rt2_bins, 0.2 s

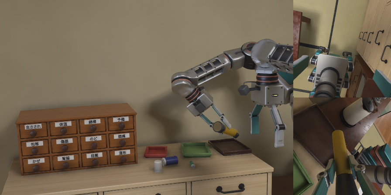R 368 -513 120, -65 9 -75, -66 41 63, 33. L 417 -43 197, 0 0 -100, 0 -100 0, 144. Camera 1024 1124 570, -20 -96 -18, -98 20 -4

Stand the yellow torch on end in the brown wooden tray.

0 123 121 131 157 121 158 214 128 128 128 128 128 128 0
